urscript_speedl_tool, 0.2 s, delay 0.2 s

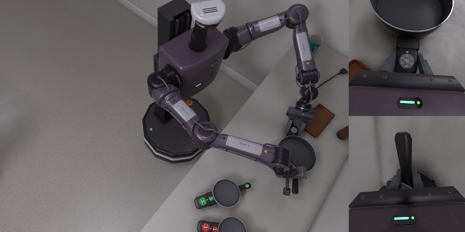R 603 1114 279, 62 79 4, -78 60 17, 23. L 649 1137 502, -16 73 -66, -97 -1 22, 49. Base. Camera 1987, 5 89 45, 100 -5 0

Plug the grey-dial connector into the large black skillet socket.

speedl(in_tool([-0.008, 0.000, 0.000, 0.00, 0.00, 0.00]), a=5) # right
rq_move(255) # right
speedl(in_tool([0.008, -0.002, 0.007, 0.00, 0.00, 0.00]), a=5) # left
rq_move(163) # left
set_base([0.000, 0.000, 0.00])
